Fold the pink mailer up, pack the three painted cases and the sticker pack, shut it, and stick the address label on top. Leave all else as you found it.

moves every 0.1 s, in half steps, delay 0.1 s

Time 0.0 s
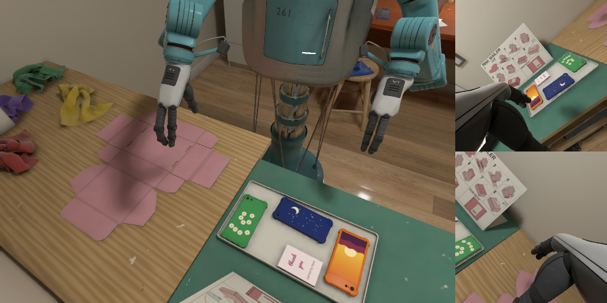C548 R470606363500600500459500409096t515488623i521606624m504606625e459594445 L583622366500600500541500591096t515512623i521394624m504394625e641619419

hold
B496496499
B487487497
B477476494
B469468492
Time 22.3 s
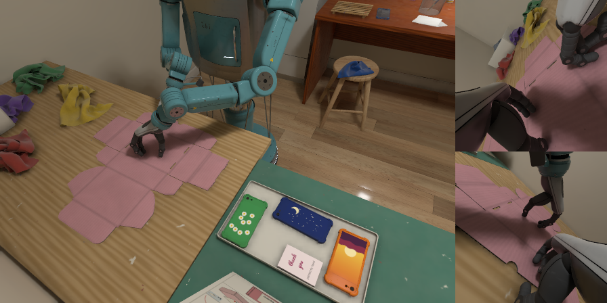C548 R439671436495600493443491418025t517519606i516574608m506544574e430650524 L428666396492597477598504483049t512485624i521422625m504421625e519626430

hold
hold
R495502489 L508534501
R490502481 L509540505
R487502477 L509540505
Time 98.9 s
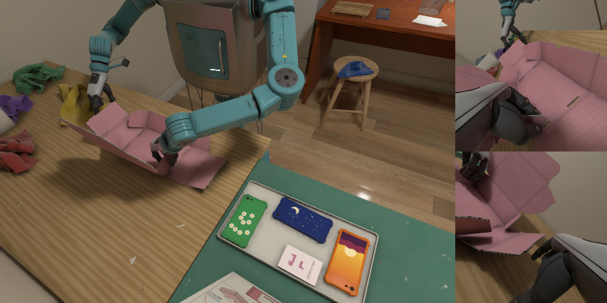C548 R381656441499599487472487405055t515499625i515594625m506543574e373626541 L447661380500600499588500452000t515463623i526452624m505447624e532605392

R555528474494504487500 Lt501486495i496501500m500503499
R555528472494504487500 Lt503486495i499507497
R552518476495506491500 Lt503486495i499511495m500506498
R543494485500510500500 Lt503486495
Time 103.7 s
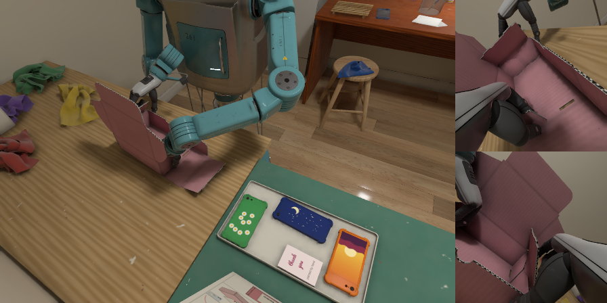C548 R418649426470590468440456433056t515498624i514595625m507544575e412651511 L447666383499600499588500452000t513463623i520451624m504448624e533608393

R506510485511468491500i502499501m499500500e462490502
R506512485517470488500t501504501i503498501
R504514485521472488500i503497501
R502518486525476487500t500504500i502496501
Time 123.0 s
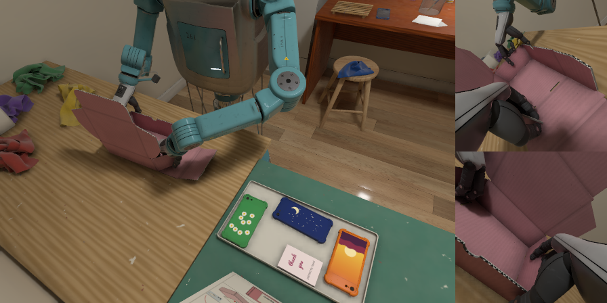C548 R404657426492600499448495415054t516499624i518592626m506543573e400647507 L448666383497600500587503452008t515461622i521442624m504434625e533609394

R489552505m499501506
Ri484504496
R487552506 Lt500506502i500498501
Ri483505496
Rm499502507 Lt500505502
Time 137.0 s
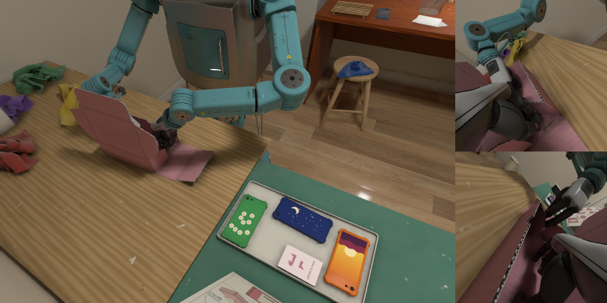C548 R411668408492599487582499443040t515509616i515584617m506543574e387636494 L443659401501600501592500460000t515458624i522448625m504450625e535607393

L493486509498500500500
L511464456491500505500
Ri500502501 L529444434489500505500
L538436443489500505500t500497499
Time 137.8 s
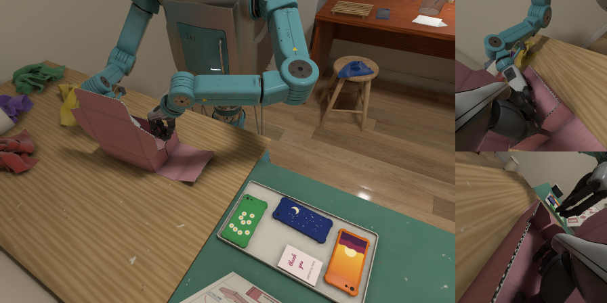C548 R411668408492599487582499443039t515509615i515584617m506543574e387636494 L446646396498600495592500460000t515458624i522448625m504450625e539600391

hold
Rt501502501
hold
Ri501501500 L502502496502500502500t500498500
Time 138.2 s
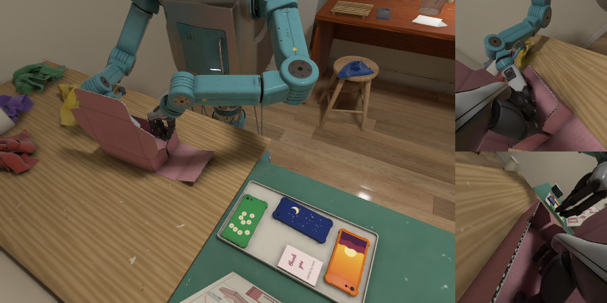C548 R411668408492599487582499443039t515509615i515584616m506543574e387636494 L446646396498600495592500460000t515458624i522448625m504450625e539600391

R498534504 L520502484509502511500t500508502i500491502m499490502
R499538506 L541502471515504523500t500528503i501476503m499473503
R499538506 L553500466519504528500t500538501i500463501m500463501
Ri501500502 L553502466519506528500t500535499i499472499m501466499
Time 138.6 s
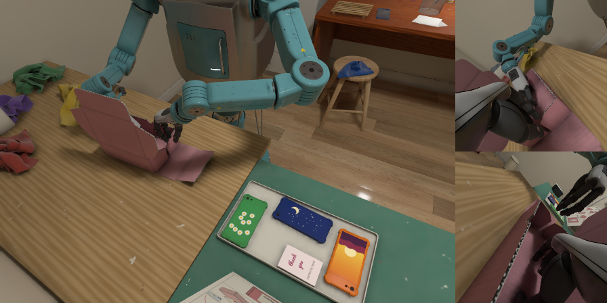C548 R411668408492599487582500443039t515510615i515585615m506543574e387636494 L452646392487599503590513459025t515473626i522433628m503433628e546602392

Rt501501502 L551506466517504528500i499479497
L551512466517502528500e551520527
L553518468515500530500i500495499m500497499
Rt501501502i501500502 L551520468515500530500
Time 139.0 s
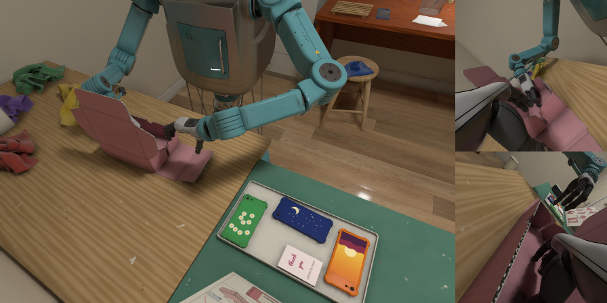C548 R411668408492599487582499443040t515509615i515585616m506543574e387636494 L462647386466593516584538460079t515500625i521406626m504406626e559607398

L551520470515500530500
L547524471515502530500
L532542476513500531500
L506558485513500529500
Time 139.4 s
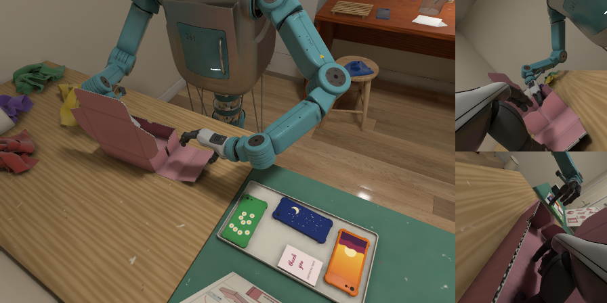C548 R411668408492599487582499443040t515509615i515584616m506543574e387636494 L473651380445580526572560466080t515501625i521406625m504406625e564614404

Rt501502502 L470544503508500517500
L438518519e464518498
L424502524500500500500e467508494
L424496526500500498500e467508492
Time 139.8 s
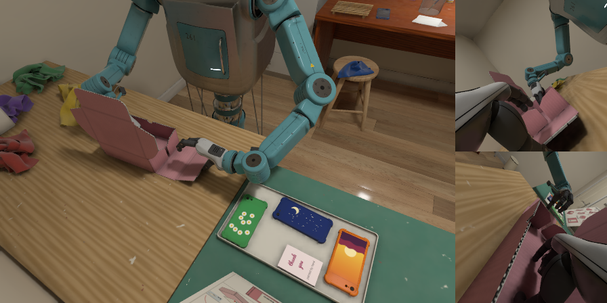C548 R411668408492599487582499443040t515509615i515585616m506543574e387636494 L465657383437572530565570469080t515501625i521406625m504406625e557622406

L436472523497500494500e483494488
L448444518495500489500t501499500e498474480
Rt501503502 L450438520494500485500e495462472
Ri501500502 L440444525492500483500t500495500
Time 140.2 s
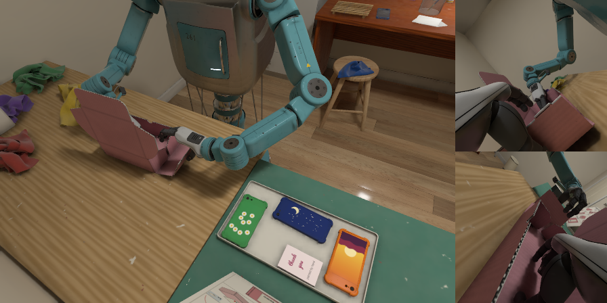C548 R411668408492599487582499443040t515509615i515584616m506543574e387636494 L453649388442576527569565467084t515505624i521406625m504406625e553620403

L433454530492500483500t500493501
L437470527494500483500t500493501
L494498499497500490500t500494501
L557520470t501496501i500502500m500503500
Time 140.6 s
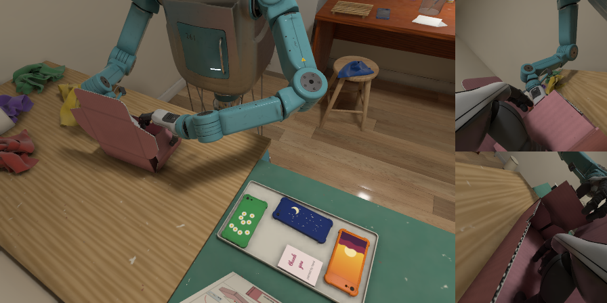C548 R411668408492599487582499443039t515509615i515585617m506543574e387636494 L441641393452585523576553463080t515501624i521406625m504406625e547612397

L593520453503500506500t500499500i500508500m500508500e562500517
L597510451503500510500t500501500i500512500m500512500e563496519
L593504451497500512500i500512500m500512500e559494522
L590502456489500513500i500512500m500512500
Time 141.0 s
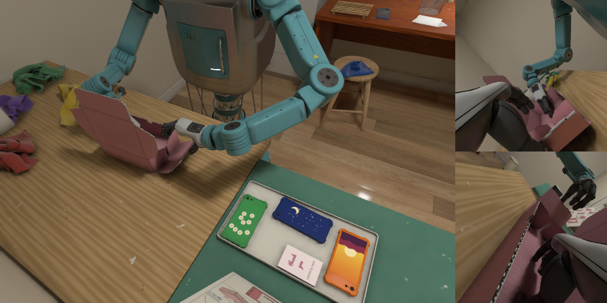C548 R411668408492599487582499443039t515509615i515584617m506543574e387636494 L460644384448582523574557464069t515499625i521415626m504415625e558612400

Ri501500501 L586502460479500512500t500495500i500501500m499500500
Rt501503501 L575504466473502513500t501484500i500505499m500501499
L544504479481502508500t500497500i500503500m500504500
L513504491t500496500m500505500
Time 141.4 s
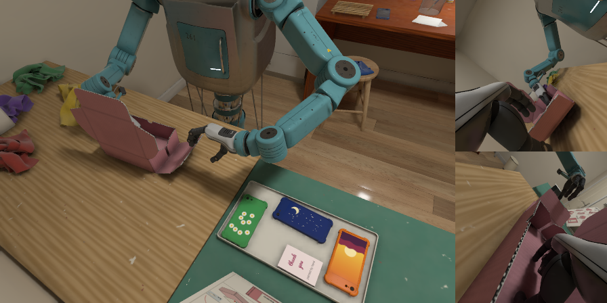C548 R411668408492599487582499443039t515510615i515585616m506543574e387636494 L477643376440579511568558455055t515491625i521423625m504420625e570610405

Lt500494499m500504500
Lt500489500i500501500
L498502496t500498500i500503500m500502500
Lt500489499i500509498m500505499
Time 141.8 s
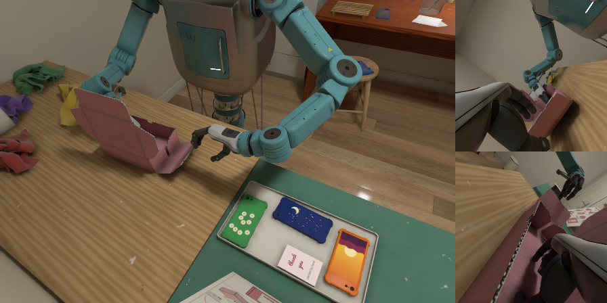C548 R411668408492599487582499443039t515510615i515585616m506543574e387636494 L478644376440579510568557454044t515485624i521425626m504425625e571610405

Ri501499501 Lt500498500i500499500m500500501
L497504494t500494499i500501500m500501500
Lt500501500i500495501m500498500
hold
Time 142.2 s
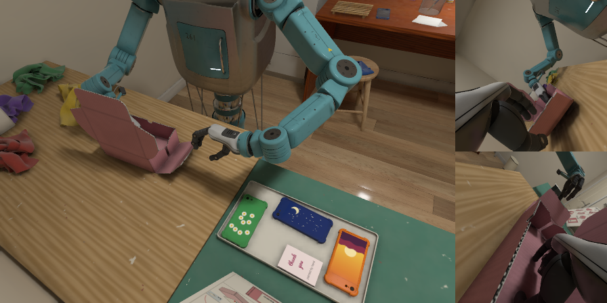C548 R411668408492599487582499443039t515510615i515585616m506543574e387636494 L478644376440579510568557454037t515480624i521428625m504427625e571610405

Rt502503502i501498502
hold
L495524494501500506500
R499538506 L492562487498502514500
L479574490498504518500e458548503
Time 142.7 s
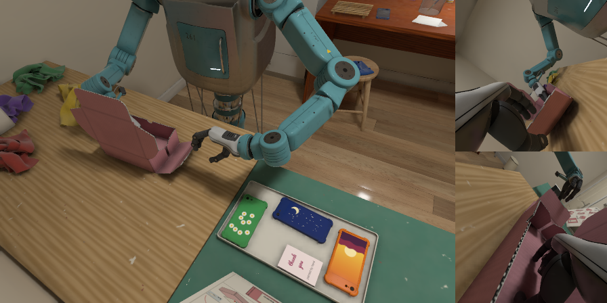C548 R411668408492599487582499443040t515509615i515585616m506543574e387636494 L478647375437577510566559454040t515481624i521426625m504426625e570611406

R499536506 L455556509502504516500
L440528523503504512500
R499538506t502504501 L439510527505502508500
L442494525505502506500m500499501
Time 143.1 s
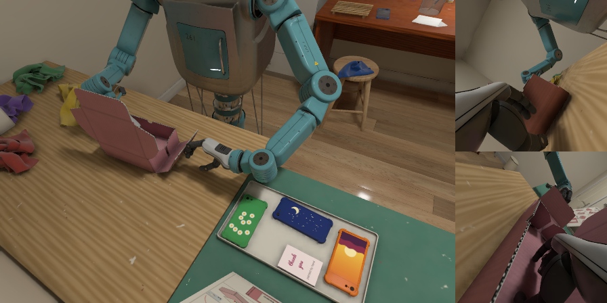C548 R411668408492599487582499443040t515509615i515584616m506543574e387636494 L468656378429570513557567453040t515481624i521426625m504426625e561621406

L444484524503502506500
L444478524503500506500e483502496
L444474522502500504500
Rt502505501 L446476522
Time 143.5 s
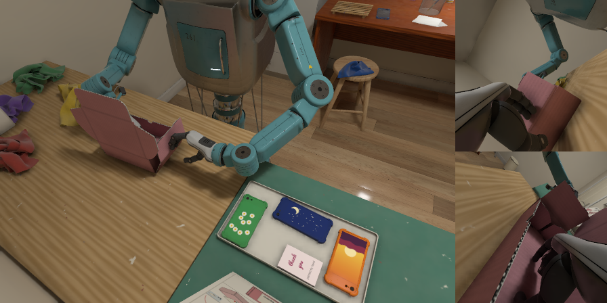C548 R411668408492599487582499443040t515509615i515584616m506543574e387636494 L456652384427566515554570454040t515481624i521426625m504426626e556623406

Ri502499501 L444482522502502504500
L444492522
L448504522i500498500
L460510519497496492500
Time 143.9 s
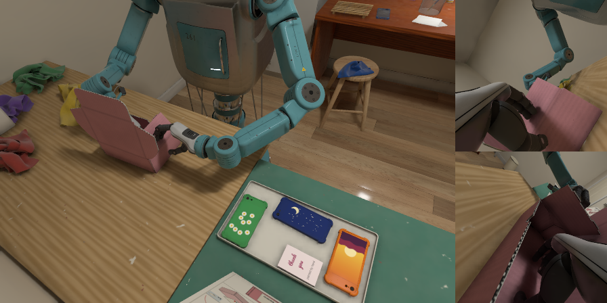C548 R411668408492599487582499443039t515509615i515585616m506543574e387636494 L445649389425565516552572454039t515481624i521428625m504425626e550624405

L473512513490492479500
L483510506484490468500t500498500i500501500m500502499e511456469
L484508502484490464500t500493499i500505499m500503499e504442461
Ri501498502 L488506499487492473500t501489499i500508499m500504499e499452470
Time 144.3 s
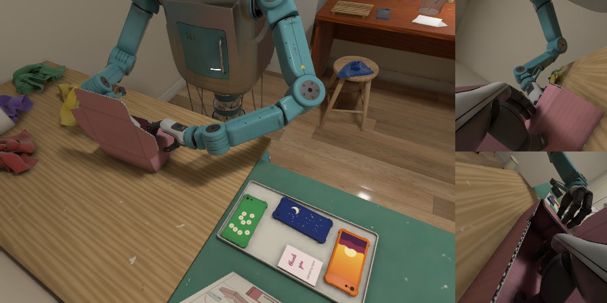C548 R411668408492599487582499443039t515510615i515585616m506543574e387636494 L440650392437577507566558452039t515480624i521425625m504426625e549621402

L494506497494496487500t500495500i500505500m500502500
Lt500503501i500500501m500499501
L498504498
L498504498t499504500i500499500m500498500
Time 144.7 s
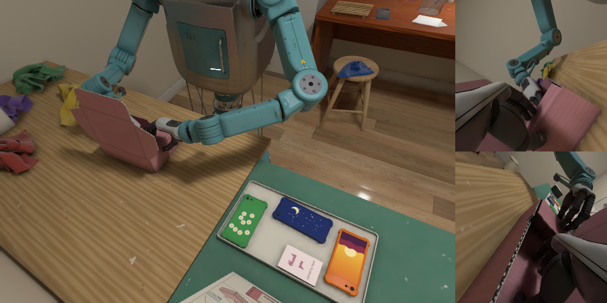C548 R411668408492599487582499443040t515509615i515585616m506543574e387636494 L439651392444583502572550452035t515478624i521427626m504428625e549614398

L496506498497498492500
Rt502505501 L492510499490494479500t500500499
L490514499485492470500t500496500i500503500m500501500
Rt502506501 L490516499484490466500t501492499i500506499m500503499
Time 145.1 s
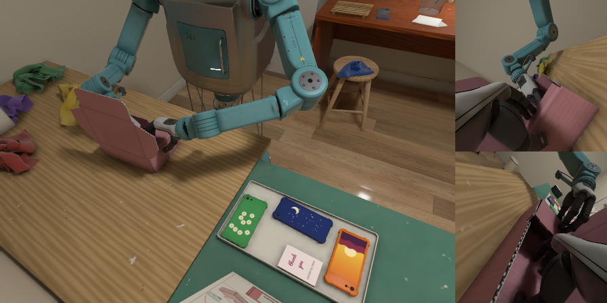C548 R411668408492599487582499443039t515509615i515585616m506543574e387636494 L439652392452588496578540451039t515480624i521426625m504427625e548611396

L492522499486490463500
L492526497486490463500t500494499m500502500
L495526494485490473500
L499520494485494488500m500501500
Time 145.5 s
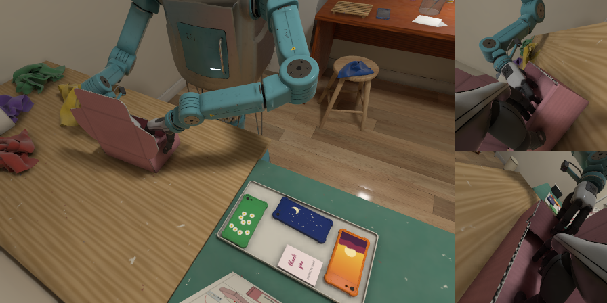C548 R411668408492599487582499443039t515510615i515585616m506543574e387636494 L438656392476596483588514454030t515475624i521430625m504429625e540600391

Ri501497501 L504516496486496498500t500496500i500503500m500502500
L504514496486498500500t501495500i500504500e504498500
L506516495486498500500t501494499i500505500m500502500e506500499
L504514496484498502500t501493498i500506499m500503499e506506501
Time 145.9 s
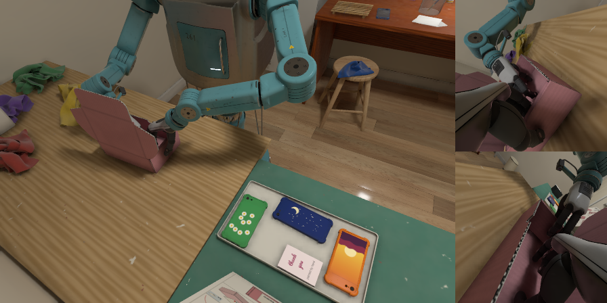C548 R411668408492599487582499443039t515510615i515585616m506543574e387636494 L439659391479594471589506455024t515471624i521432625m504431625e539598390

Ri502497501 L504514496486498502500t500493498i500507498m500504499
L504514498486498502500t500494498i499507498m500504499
L506516495486498500500t501494499i499507499
L508518495486498500500t501493499i500508499m500502500
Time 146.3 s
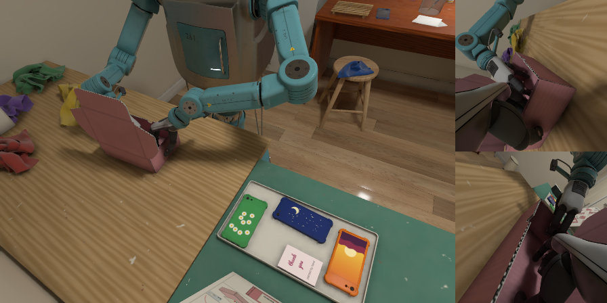C548 R411668408492599487582499443039t515510615i515585616m506543574e387636494 L440660391478589461590503456017t515467622i521434624m504435624e540600391

L507518493488498499500t502492498i500509498m500502500
Li500511497m500503499
Lt502491497m500504499
Lt502490497i500512497
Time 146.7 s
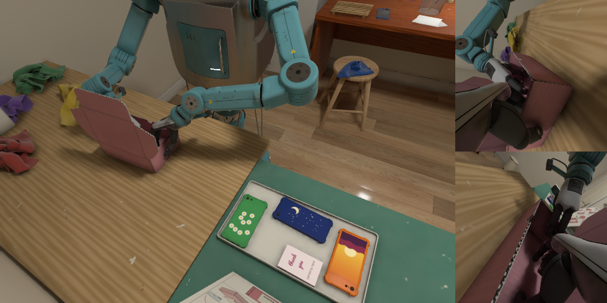C548 R411668408492599487582499443039t515510615i515585616m506543574e387636494 L440660391477586455590501456016t515466623i521434625m504436624e541602392

Ri502496502 Lt502489497
Lt502488496i500513496m500504498
hold
Rt503506501 L507522491494498499500t502486495i500514496m501505498
L509526493481498506500
L511530493469500511500
Ri502496501 L511534493467500512500t503485495i499513497m500504499
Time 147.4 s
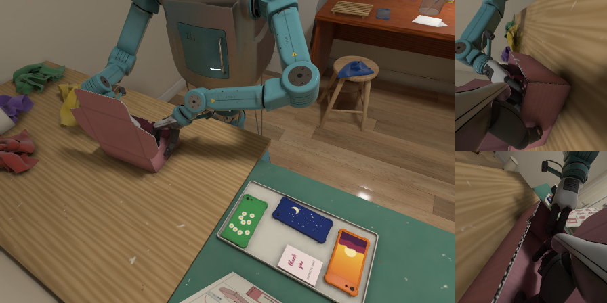C548 R411668408493599486582498443039t515510615i515585617m506543574e387636494 L440660391472580447590502456016t515466622i521434624m505436624e543605393

L511534491475498507500
L509534489
Ri502495501 L509532487496498496500
L509534487
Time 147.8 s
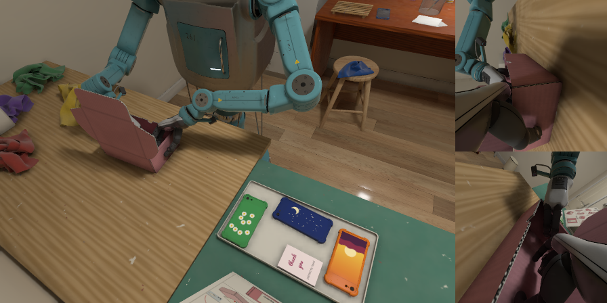C548 R411668408492599486582498443039t515510615i515585616m506543574e387636494 L440661391466569436589502455016t513466622i520433625m504436624e547613397

hold
hold
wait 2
L507522487
L507512487
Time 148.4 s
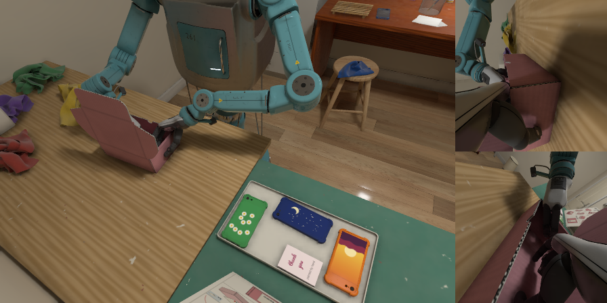C548 R411668408492599486582498443039t515510615i515585616m506543574e387636494 L440661391466568435589502455016t513466622i519433625m504436624e547614398

L507504487
L505498487
L505498489
hold
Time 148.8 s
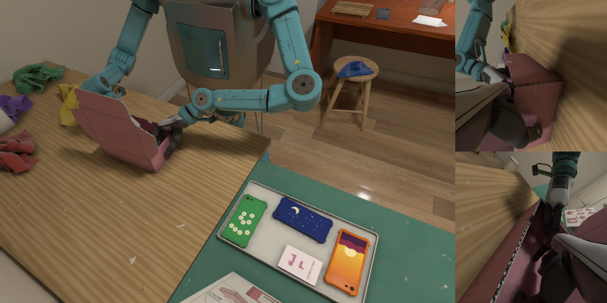C548 R411668408493599487582498443039t515510615i515585616m506543574e387636494 L441660391467569436589501455016t515465623i520432625m504435625e547613397

Lt501487495i500516495m500505498
Rt503507501 Lt500487495
Ri502494500
Ri501494500
hold
Ri501494501
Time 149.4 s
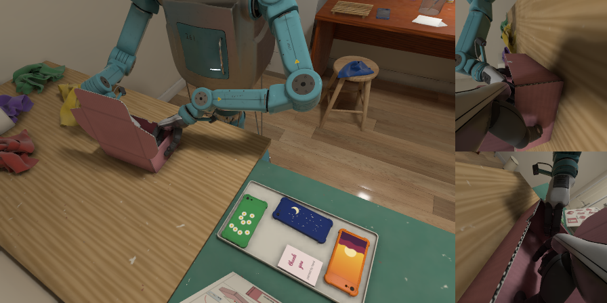C548 R411668408492599487582499443039t515510615i515585616m506543574e387636494 L441660391467569436589501455016t515465622i521432625m504435625e547613397

hold
hold
L505498489502502502500t501480491i499521493m500508497
L507494487507508505500t501478490i499522492m500508496
L507492487509510507500t501476489i499524491m500511496
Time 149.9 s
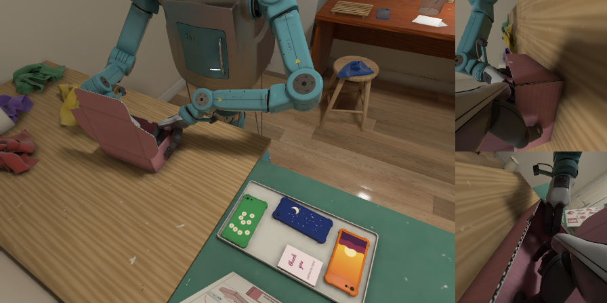C548 R411668408492599487582499443039t515510615i515585616m506543574e387636494 L441660391465570438589503454015t516464622i521433625m504436625e547612397

L505488489509510507500
L501486492505506506500
Rt502505502 L498488496t500479491i499515495m501508498
Lm501508497
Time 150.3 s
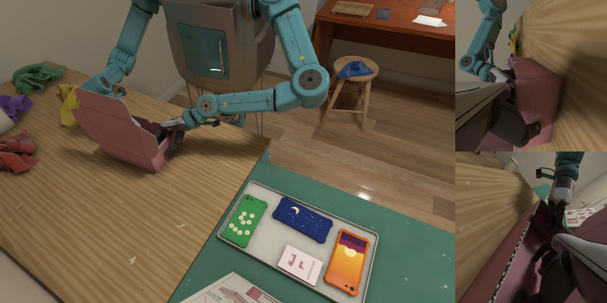C548 R411668408493599487582498443037t516511615i515584616m506543574e387636494 L442660390459572443586508449004t516460621i521441623m504440623e550609396

Rt502504502 Lt499478490i499516494m501509497
Rt502504501i501495502 Lt499477489i499518493m500510496
hold
Ri501496502
R497538508t502503501
Lt499478490i500517493
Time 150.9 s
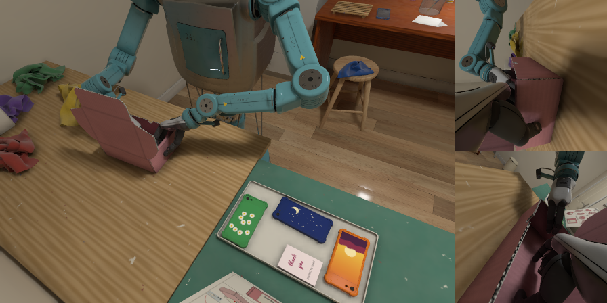C548 R411668408493599486582498443037t515512615i515583616m506543574e387636494 L441659390459571443586508449003t516460622i520442624m505441624e550609396

Rt501502501i502496502 L500500498498498498500t498481492i501514494m500508496
L500506498496494498500t497483493i501513495m500508497
Ri502497501 L498508498496494496500t497485494i500512496m500507497
L500514498495494494500t496486494i499510496
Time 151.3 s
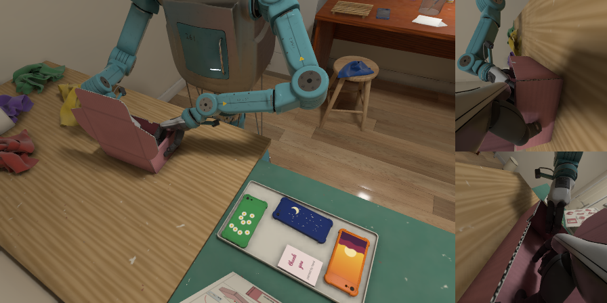C548 R411668408493599486582498443037t515512615i515584617m506543574e387636494 L441660390461571441587507451004t516460622i521442625m504441624e550610396

Rt501501501 L500518498495494494500m500506497
L502522496497492494500t497487495i500509497
Rt501500501 L502526496497492494500t498488495
L502532496497494492500
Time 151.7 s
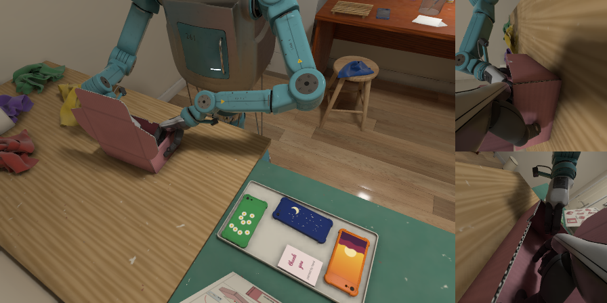C548 R411668408493599486582498443037t515512614i515584616m506543574e387636494 L441660390465569437589503454004t513461622i521442624m504441624e549613397

L502536496t499488496m501506498
Rt502499501i503497501 L501538494t501488496
L503538494t504488496i499508497m501505498
Ri503498501 L506538495t508487496i499509497m500504499
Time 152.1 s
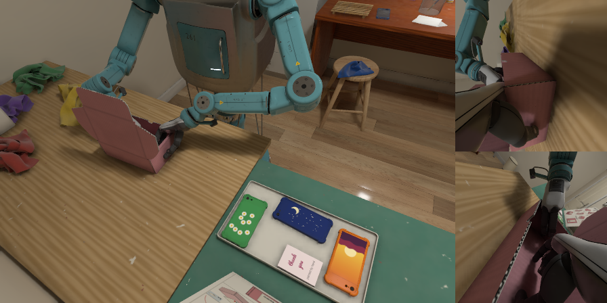C548 R411668408493599486582498442037t515512614i515584616m506543574e387636494 L441663390467568435590501456004t509462622i521443624m504442624e548615398

L505544493
L505548493
Ri503498502
hold
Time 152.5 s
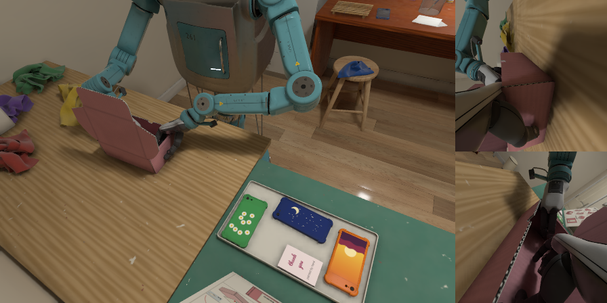C548 R411668408493599486582498442037t515512614i515584616m506543574e388636494 L441664390467569436590502456004t509462623i520444624m504443624e547615398

Rt501498501
hold
hold
R497496508t501496503i503500505 L505532493500500496500
R497456508506498503500i503501506 L503522494501500494500
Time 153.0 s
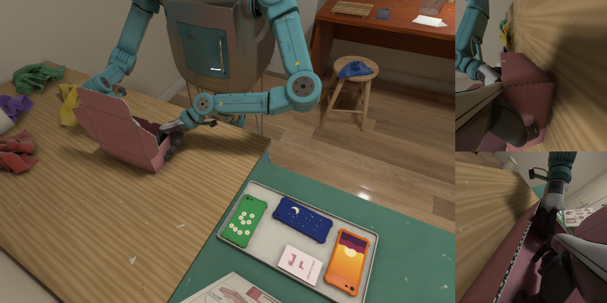C548 R411668408493599486582498442038t515511614i515584616m506543574e388636494 L441664390467570436590502456004t509463623i520444624m504443624e547615398

R493418507498500504500t500497503 L501510494e495488494
R489400513494504505500i498501500 L501502494502500496500e495484492
R481406524492508505500i497501498 L502502496
R468420534492510501500 Lt505489497i500507498m500502499
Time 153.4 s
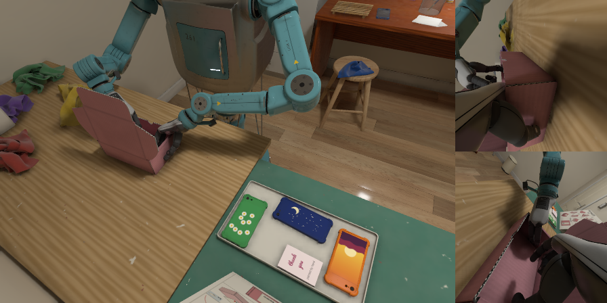C548 R409651411490598485581499441042t516507618i517585621m506543574e383633493 L441663389469572438590500456005t511462623i521443625m504442624e546612396

R447446550495516492500 Lt504492497i500505498
R429470564496524486500
R421482569496528482500e474504591
R419484571498526482500e482500591 L504504502t504490498i500506498m500503499
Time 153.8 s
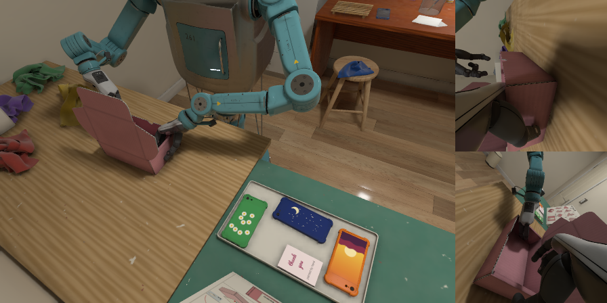C548 R397640423493598482571492430042t516507618i515586620m506543574e376630504 L441663389469572438590500456005t511463623i521443625m504442624e546612396

R419484571498526484500e484494590 L516504502500502500500
R419482569496528484500e488490590 L530504503500504500500t503488497i500507498
R421484571496528484500e495490585 L543504503500504500500t503490497
R421484571498526484500e503490578 L547504505502504500500t503488496i499509497m500504499
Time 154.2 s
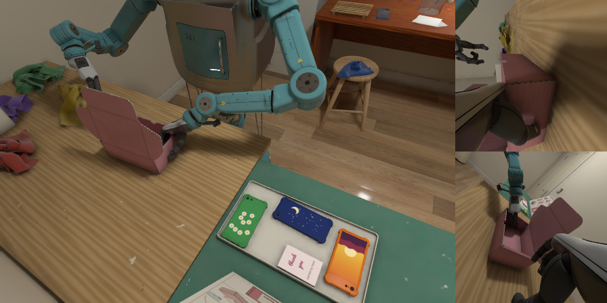C548 R380636438502598479554481418043t516507618i515586620m506543574e373629524 L445663390468572438589500454005t511462623i521442625m504442625e549611397

R421484571498526484500e508492570 L545504503502506498500t503487495i499510496m500505498
R425484565498526484500e510494557 L538504502t503486495i499511496
R452492542499516490500 L524504501500502500500
hold
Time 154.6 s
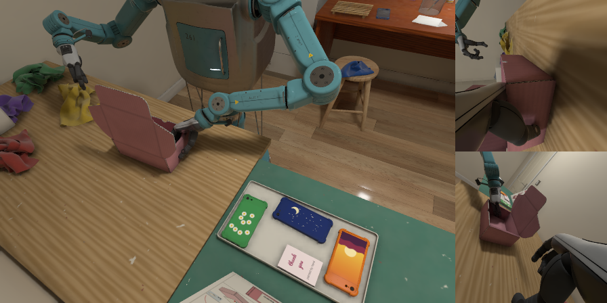C548 R365632452509597475535474410043t516507618i515586620m506543574e374628539 L454663390466572439587500451004t511462623i521443625m504442625e558608398

hold
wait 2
R500500500
hold
hold
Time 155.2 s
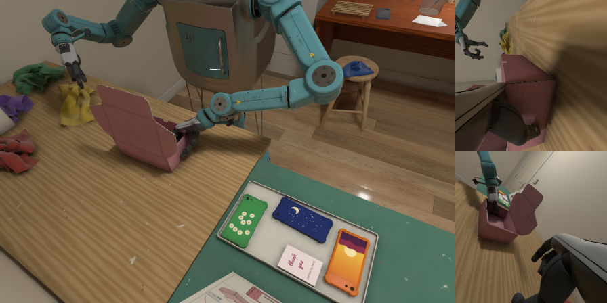C548 R364632453509597476534474410043t516507618i515586620m506543574e375628541 L454663390466572440587501451004t511462623i521443625m504442625e560608398

R500500500
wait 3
Rt500500501i500501501
Rt500496503i501506503m499501511
Rt500489505i503513505m498512532
Rt497485504i505515504m498542547
Rt500486502i505512501m499555539 Lt502486495m501505498
